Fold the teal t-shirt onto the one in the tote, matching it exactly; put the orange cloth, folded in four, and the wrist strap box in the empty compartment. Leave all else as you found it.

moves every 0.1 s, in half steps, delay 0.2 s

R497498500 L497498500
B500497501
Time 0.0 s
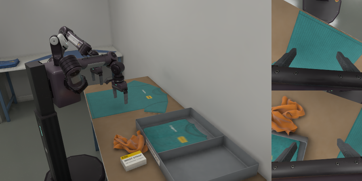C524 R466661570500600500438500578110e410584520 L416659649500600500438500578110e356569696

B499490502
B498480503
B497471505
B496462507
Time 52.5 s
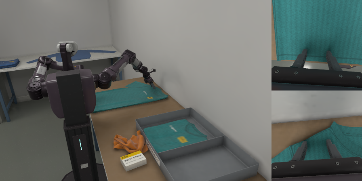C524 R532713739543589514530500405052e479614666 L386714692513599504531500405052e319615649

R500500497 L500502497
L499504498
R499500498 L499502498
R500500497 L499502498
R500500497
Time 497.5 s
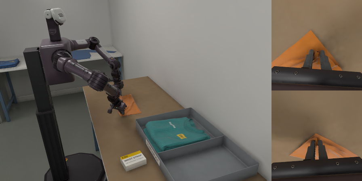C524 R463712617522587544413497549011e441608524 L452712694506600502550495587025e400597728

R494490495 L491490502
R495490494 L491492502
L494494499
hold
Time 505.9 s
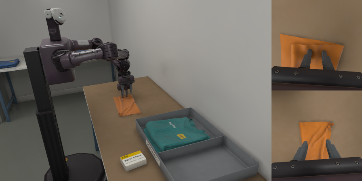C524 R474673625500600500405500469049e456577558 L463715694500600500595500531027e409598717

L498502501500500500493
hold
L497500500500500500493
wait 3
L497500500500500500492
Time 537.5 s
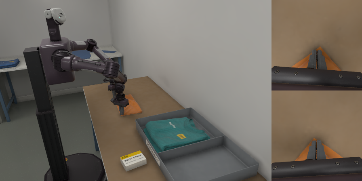C524 R462714617500600500414500551002e456603556 L441714695500600499551501586003e393602734

hold
hold
R499498498500500500512 L498498497500500500512
R498498497 L496498498
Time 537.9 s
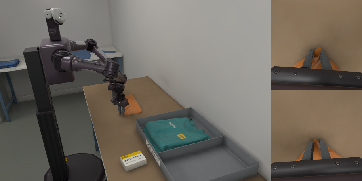C524 R462714617500600499414500551020e456603555 L441714696500600500551500586020e393602734

R498496497500500500508 L496496501500500500509
R496494495 L494494502
R496492495 L494490502
R496484495 L494484502
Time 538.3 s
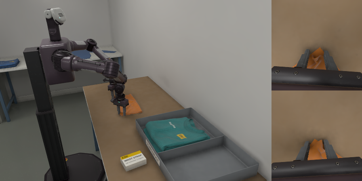C524 R461713616500600499414500551040e455603555 L441713696500600500551500586041e393602734

R496478498 L496478501
R496484498
R496494498500500500503 L499494498
hold
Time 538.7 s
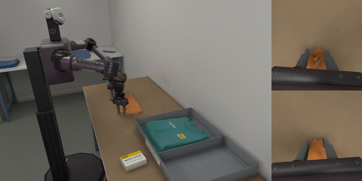C524 R461710615500600499414500551040e455601553 L440710696500600500551500586041e392600735

R500500500
hold
hold
hold
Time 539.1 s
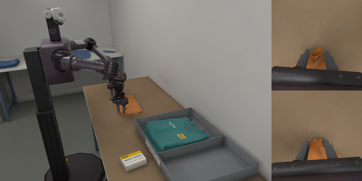C524 R461710615500600499414500551043e455601553 L440710696500600500551500586041e392600735

hold
R503488500500498500500 L503488500500504500503
R510476503500494500500 L508476501500506500500
R516464505502492499500 L516464501500508500500
R522454506502488499503 L521456501500510500504
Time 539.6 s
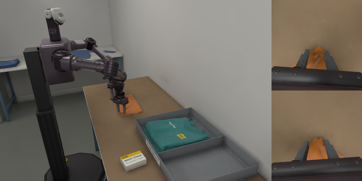C524 R462708616500600499413500550043e455600553 L441708696500600500553500585041e392599735

R529446508500484500500e505462509 L530446502500516500500
R534440511500480500500e507460515 L534440504500520500500
R535440513500476500500 L538440506499524498500e517464489
R534442514500474500500 L536442505500526500500
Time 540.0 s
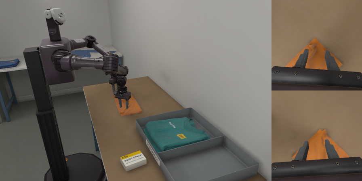C524 R468698618500600500409500541046e456594553 L446698697500600500561500579045e393595735

R529452515500476500500 L534450504500524500500
R525462513500480500500 L528462504500520500500
R520470510500486500500 L522470503502514499500
R512478509500490500500 L513478500500510500500
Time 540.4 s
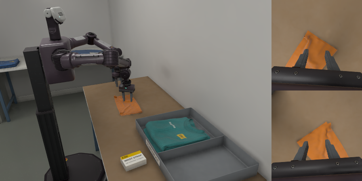C524 R475687621500600500403500523046e456586556 L455686698500600500574500567045e396587733

R505488504 L506488501
L500496500
hold
hold
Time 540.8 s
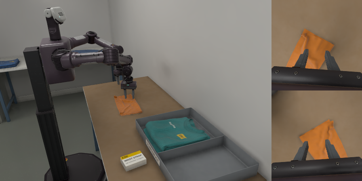C524 R478683622500600500401500517046e457584558 L458683699500600500579500562045e397585731

hold
hold
R497500500
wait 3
B502499496
B506495484
B512490467
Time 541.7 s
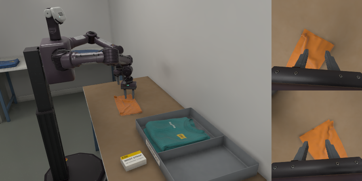C524 R478683622500600500402500517046e457584558 L458683698500600500578500562045e397585731

B517485451
B521481440
B523479436
B523480437
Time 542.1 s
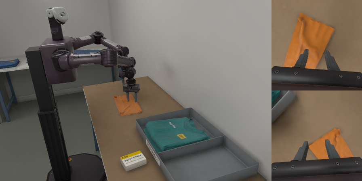C524 R485683605500600500404500529046e456584546 L473683683500600499585500553045e413585724

L494496502502500499500 B520482443
B516486453
B511491468
L494498505 B505496485
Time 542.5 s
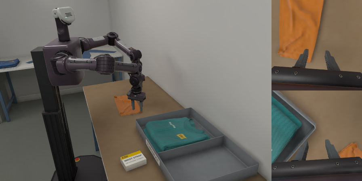C524 R492683573500600501411499546046e453584520 L496683652500600500593500536045e444585704

hold
hold
hold
hold
